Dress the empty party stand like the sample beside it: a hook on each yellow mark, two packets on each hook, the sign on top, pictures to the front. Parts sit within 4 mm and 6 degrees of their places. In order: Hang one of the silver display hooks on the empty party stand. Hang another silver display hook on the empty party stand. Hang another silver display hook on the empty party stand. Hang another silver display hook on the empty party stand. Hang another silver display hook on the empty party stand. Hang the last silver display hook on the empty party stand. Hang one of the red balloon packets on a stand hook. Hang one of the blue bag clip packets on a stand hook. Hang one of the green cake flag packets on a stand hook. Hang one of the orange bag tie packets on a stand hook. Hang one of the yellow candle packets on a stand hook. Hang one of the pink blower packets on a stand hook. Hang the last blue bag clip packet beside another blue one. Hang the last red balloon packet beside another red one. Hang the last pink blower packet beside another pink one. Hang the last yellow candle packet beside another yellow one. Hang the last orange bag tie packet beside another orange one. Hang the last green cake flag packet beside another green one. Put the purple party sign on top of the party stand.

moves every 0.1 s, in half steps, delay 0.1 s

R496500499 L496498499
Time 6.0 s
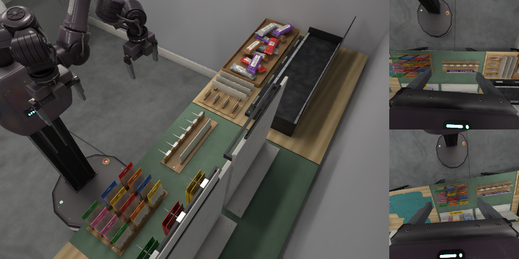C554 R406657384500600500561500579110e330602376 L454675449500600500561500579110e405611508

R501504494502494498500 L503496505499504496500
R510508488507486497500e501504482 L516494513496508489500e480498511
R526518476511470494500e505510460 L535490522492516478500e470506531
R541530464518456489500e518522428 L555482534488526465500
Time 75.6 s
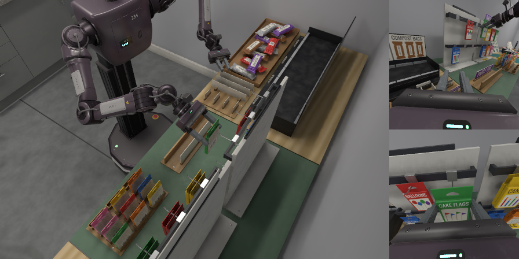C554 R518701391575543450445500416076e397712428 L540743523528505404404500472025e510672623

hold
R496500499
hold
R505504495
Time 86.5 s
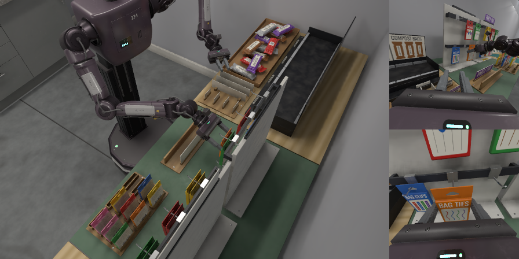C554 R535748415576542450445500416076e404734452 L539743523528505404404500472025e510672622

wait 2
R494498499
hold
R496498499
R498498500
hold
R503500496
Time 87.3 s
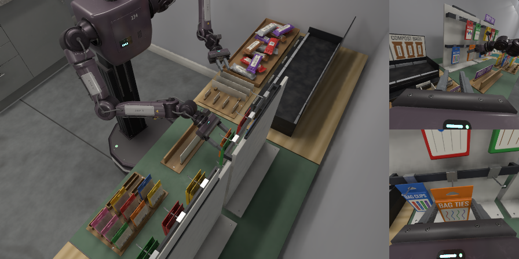C554 R535749415576542450445500416076e403734452 L539743523528505404404500472025e510672623

R510506491
R514510488
R516512489
R516514489
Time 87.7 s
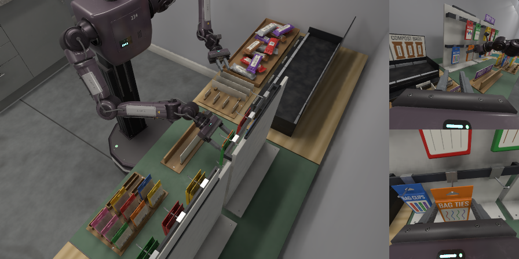C554 R537750414576542450445500416076e406733452 L539743523528505404404500472025e510672623

R514514488
R518512487
R528504480
R528502480
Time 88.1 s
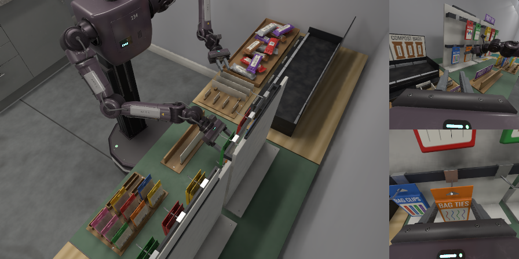C554 R542753411576542450445500416076e411731453 L539743523528505404404500472025e510672622

R521500483
R512500490
hold
hold
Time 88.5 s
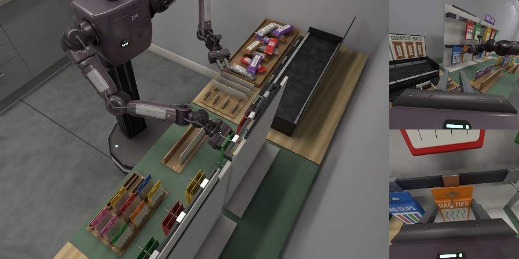C554 R548754407576542450445500416076e417727453 L540743523528505404404500472025e510672622

hold
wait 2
R496498501500500500514
hold
hold
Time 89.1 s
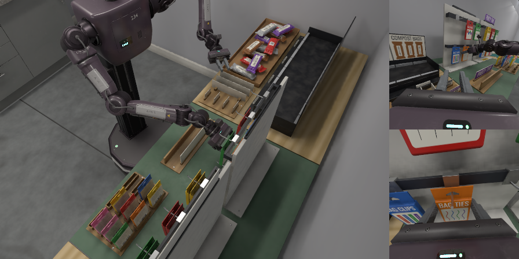C554 R548754407576542450445500416076e417727453 L539743523528505404404500472025e510672622

R496498499
hold
hold
R494496501
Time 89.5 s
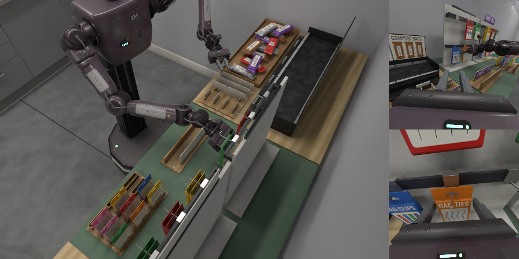C554 R547754407576543450445500416090e417727453 L539743523528505404404500472025e510672622

R482490509e489512506
R465484516
R443484513
R423488501502500500500
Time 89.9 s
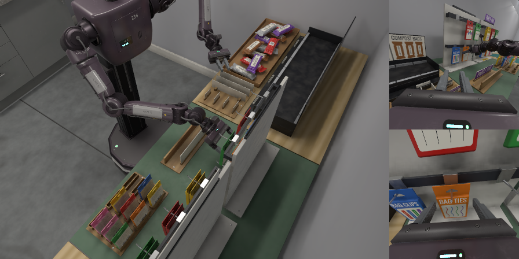C554 R542752409576543450445500416090e413730453 L540743523528505404404500472025e510672622

R396498488503500505500
R375504481507500509500e398528491
R366508479510500512500e396524500
R366510479509500516500e401516507
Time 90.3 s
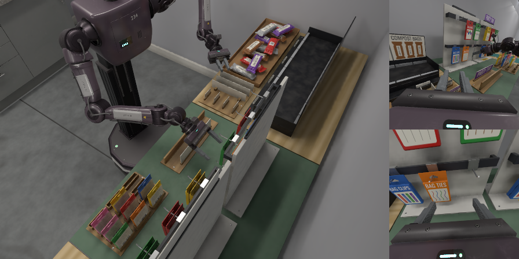C554 R518752407573548452445500416090e392736450 L539743523528505404404500472025e510672622

R365510481509500516500e408512515
R365510483512500514500e413508522
R363512485510500514500e414504526
R363512485507500509500e410498529
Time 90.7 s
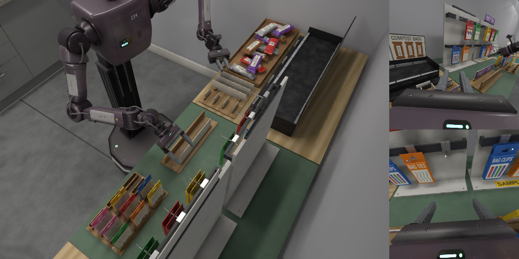C554 R489754403568559456445500416090e370739454 L539743523528505404404500472025e510673623

R365512483e401488532
R366510479498500498500e395476535
R370512467495500493500e394466541
R376512454494502489500e407462545
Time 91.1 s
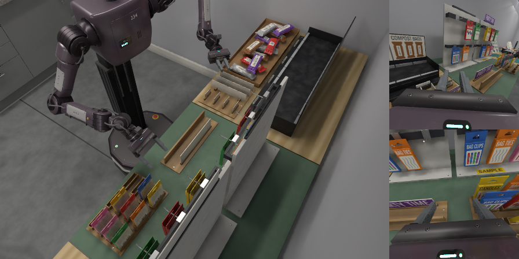C554 R459757399567560456446500416090e348736461 L539743523528505404404500472025e510673623

R385512436490502486500e430468541
R394514421489500484500e454476531
R404514410491500484500e474482510
R413514406492500486500e490486490
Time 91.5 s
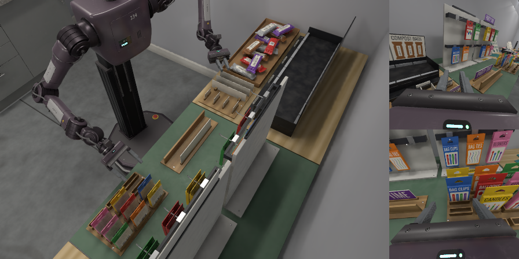C554 R435759384573549453445500416090e331729470 L539743523528505404404500472025e510673623

R428514411493500491500
R444512423495502495500
R464510447
R483506469
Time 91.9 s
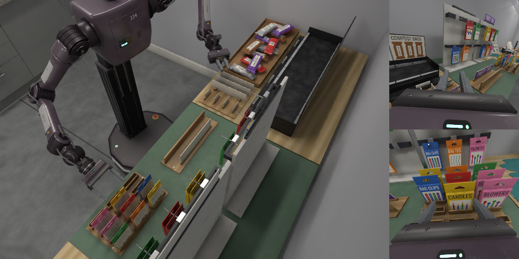C554 R420763365576543450445500416090e330726465 L539743523528506404404500472025e510673623

R494504489500500500500
hold
hold
R498498502
hold
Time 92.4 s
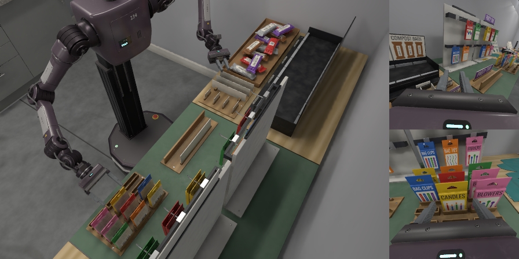C554 R419763362576542450445500416090e330725463 L539743523528505404404500472025e510673623

hold
R502498502
hold
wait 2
R514506492
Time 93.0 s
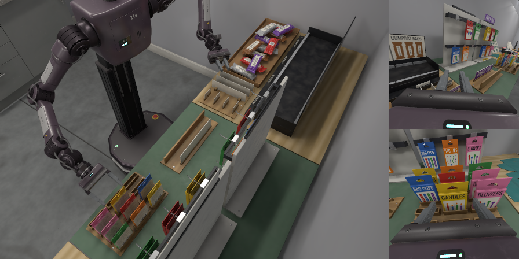C554 R419763362576542450445500416090e330725463 L539743523528506404404500472025e510673623

R529514485
R532514481
R527514482
R516508489
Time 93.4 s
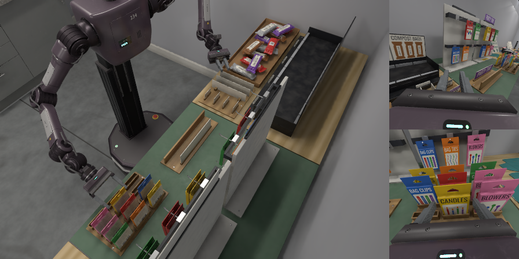C554 R425766359576542450445500416090e334727459 L539743523528506404404500472025e510673623

R507502497500500500484
R502500500
hold
hold
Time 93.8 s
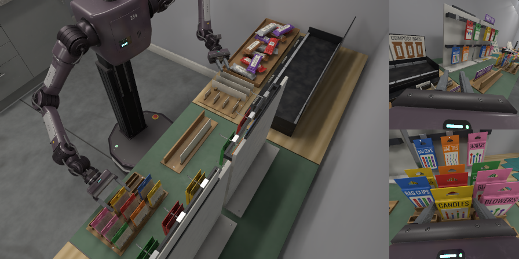C554 R427767358576543450445500416090e337727457 L539743523528505404404500472025e510673623

hold
hold
R500498502500500500497
R500490502e504506503
R498480502
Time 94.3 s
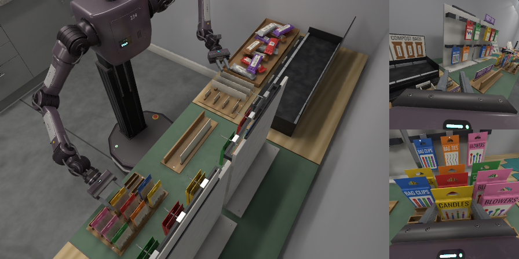C554 R427767358576543450445500416076e337727457 L539743523528506404404500472025e510673623

R498464502
R501452506
R521446532
R542444562
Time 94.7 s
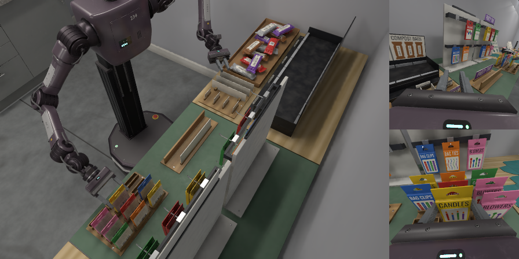C554 R427761358576543450445500416076e335726457 L539743523528505404404500472025e510673623

R561444583e499514530
R573444594e507520528
R581444597e513520517
R583446593e521520506
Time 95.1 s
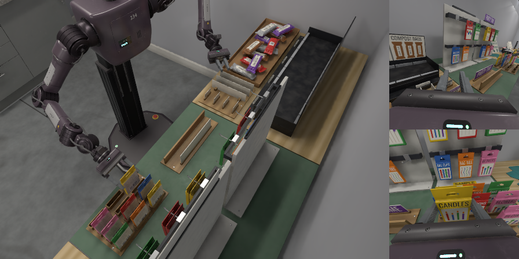C554 R440748375576543450445500416076e334729463 L539743523528505404404500472025e510673623

R588448588e536522494
R593448583e550524482
R599448576e567528475
R602448568e584528470
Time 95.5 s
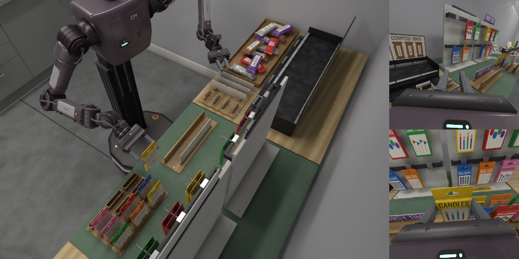C554 R461737395575543450445500417076e342734462 L539743523528505404404500472025e510673623

R607450561e599524468
R612452556e609516466
R615452552e612504462
R615452552e613490458
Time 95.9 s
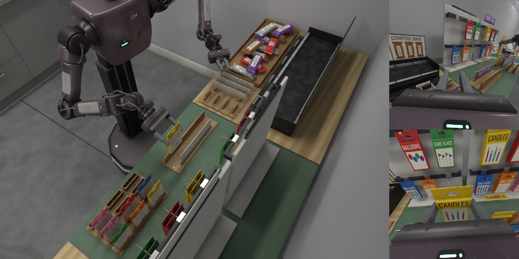C554 R485726409575543450445500417076e364739455 L539743523528505404404500472025e510673623

R613452552e615476457
R613452552e616464463
R613452552e616456473
R612454556e616450485
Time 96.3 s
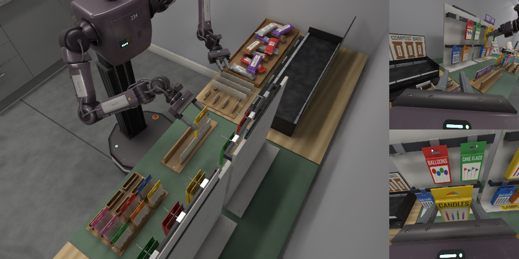C554 R512715420575543450445500417076e390733445 L539743523528505404404500472025e510672623

R612454558e616446500
R608454559e611442515
R594462555e595446524
R579468546e578452528
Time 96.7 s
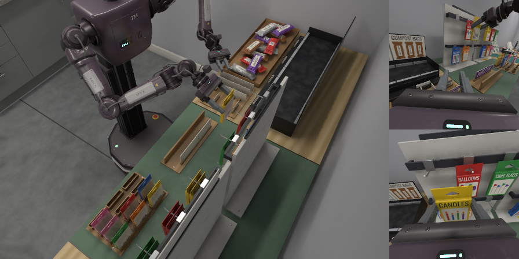C554 R534707431575543450445499417076e415721445 L540743523528505404404500472025e510672623

R556478530e555464524
R532490514e531480518
R512498502e514494511
hold
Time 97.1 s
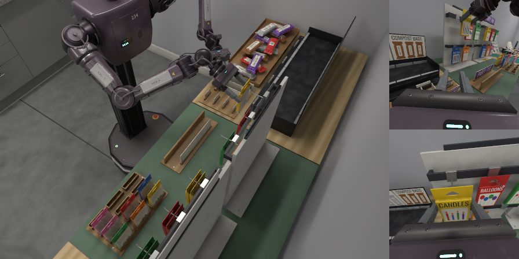C554 R551701441575543450445499417076e428713449 L540743523528505404404500472025e510672622

R496498499
hold
hold
hold
hold
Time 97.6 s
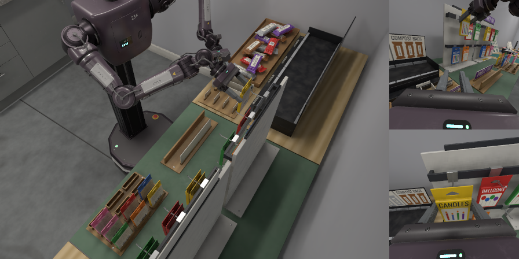C554 R552701440576543450445500416076e428713450 L539743523528505404404500472025e510672622

R494498499
hold
hold
hold
R505504493
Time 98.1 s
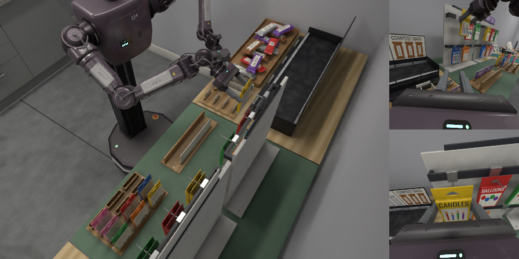C554 R551701440576543450445500416076e428713450 L539743523528505404404500472025e510672622

R514508488
R516510489
R514512488
R514514488
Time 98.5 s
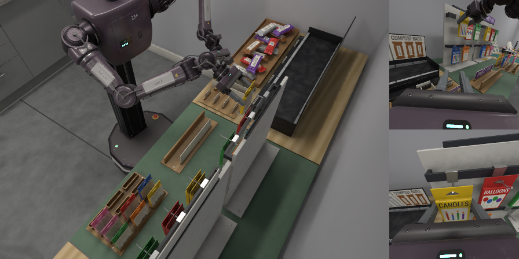C554 R555703438576543450445500416076e429712450 L540743523528505404404500472025e510672622

R515512486
R521508481
R528504480
R525502482
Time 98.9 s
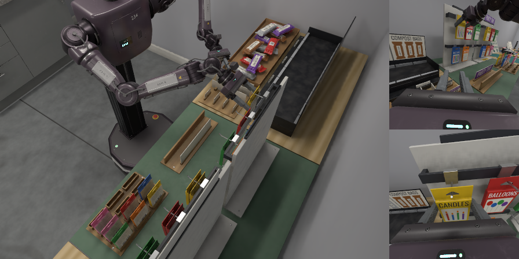C554 R559706435576543450445500416076e432710451 L539743523528505404404500472025e510672622

R517500487
R505498493
hold
hold
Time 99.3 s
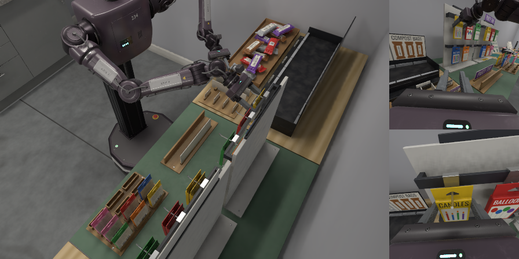C554 R564707432576543450445500416076e435707453 L540743523528505404404500472025e510672622

hold
R496500501
R493500503500500498514
R494498501
hold
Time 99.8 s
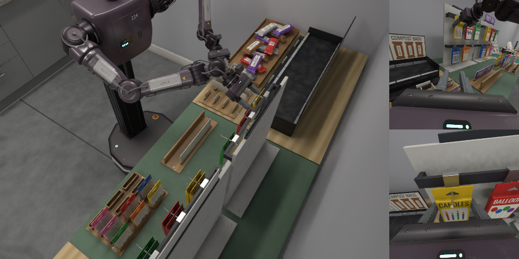C554 R564707432576542450445500416076e434708453 L539743523528505404404500472025e510672622

hold
hold
hold
R493496503
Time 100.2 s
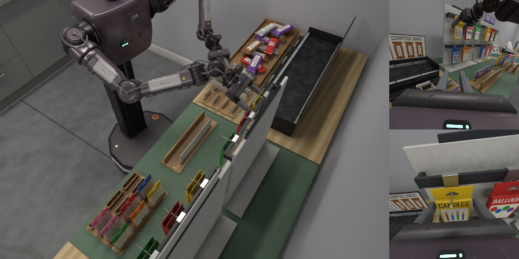C554 R563707432576542450445500416090e434708453 L539743523528505404404500472025e510672622

R482490509
R469486515
R454490506
R441498490e464532484
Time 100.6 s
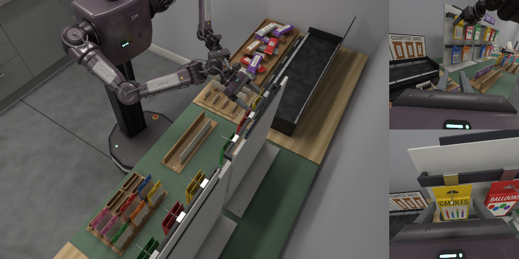C554 R560705434576542450445500416090e432709451 L540743523528505404404500472025e510672622

R419512466e441546476
R401528449e418556470
R391534439e407556476
R389536438e403554485
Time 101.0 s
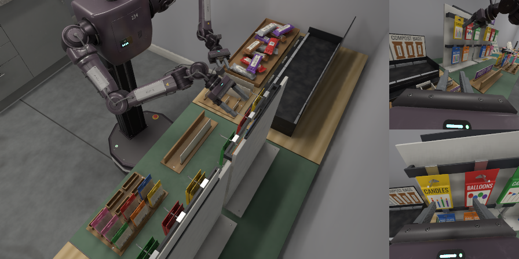C554 R544708428576542450445501416090e418719445 L539743523528505404404500472025e510672622

R389536440e401550495
R389538440e402546505
R388538442e402538514
R388540442e403532520
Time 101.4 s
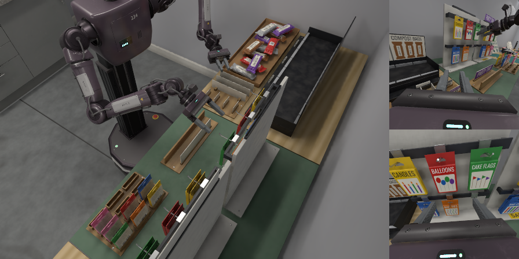C554 R519716414576542451445500416090e395731444 L539743523528505404404500472025e510672622

R388540444e405524522
R387540446e405516522
R387540448e403506522
R387540450e403494522
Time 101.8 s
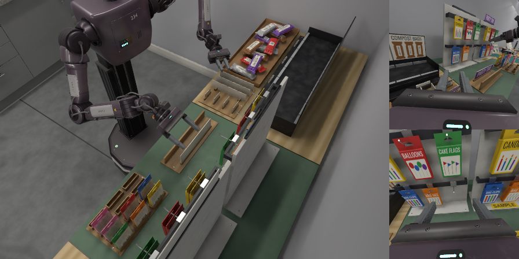C554 R495725402576542451445501416090e372737449 L539743523528505404404500472025e510672623

R386540452e403486524
R385542452e406480526
R385544452e412476529
R386544452e421474533
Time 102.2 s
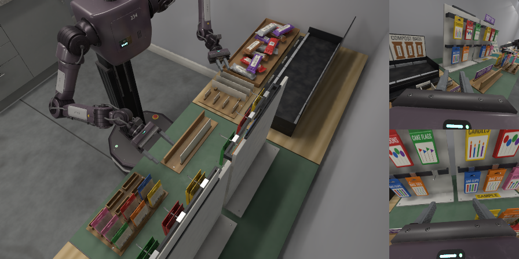C554 R472733393576542451445501416090e350734455 L539743523528505404404500472025e510673623

R389544448e435476534
R392542445e449478528
R395542439e460478518
R398542432e473480505
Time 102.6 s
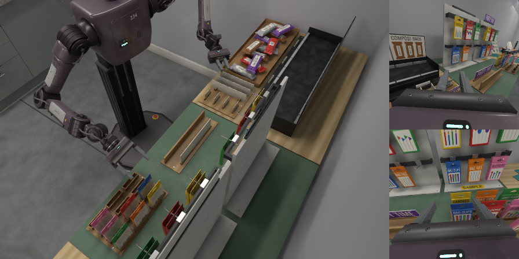C554 R445744380576542451445501416090e334729462 L539743523528505404404500472025e510673623

R403542425e483482493
R408542419e492480478
R413540416e498478465
R417538415e505478456
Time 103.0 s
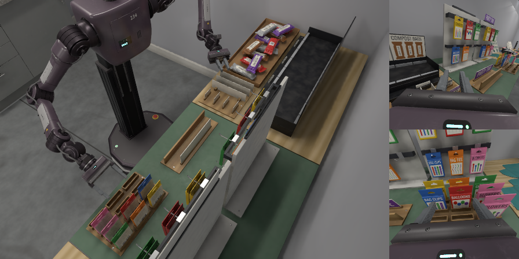C554 R423754363576542451445501416090e330724461 L539743523528505404404500472025e510673623

R430532423e512478453
R446526434
R465520453
R480512472
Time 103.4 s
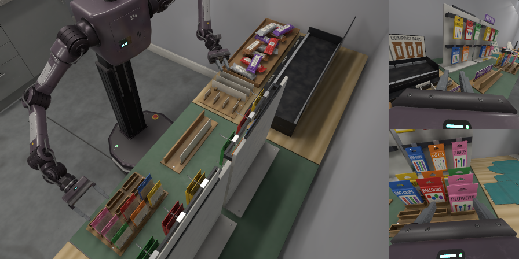C554 R408762345576542451446501416090e332719451 L539743523528506404404500472025e510673623

R491504490
R498500500
hold
hold
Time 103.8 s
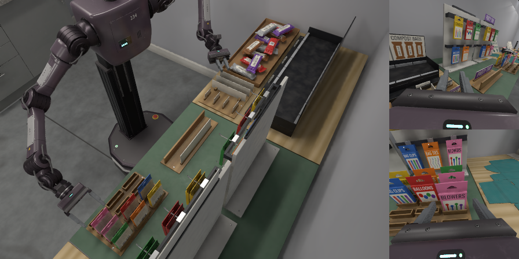C554 R405763341576542451445501416090e333718448 L539743523528506404404500472025e510673623

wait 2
R502496502
R501496504
R501498504
hold
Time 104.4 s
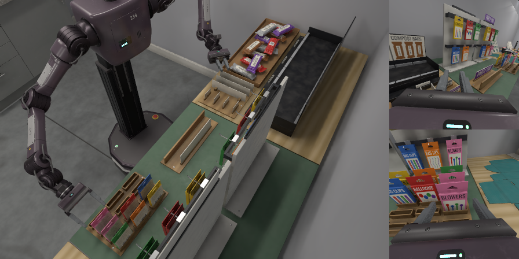C554 R406763342576542450445501416090e333718448 L539743523528506404404500472025e510673623

R500498502
hold
R507502497
R522508488
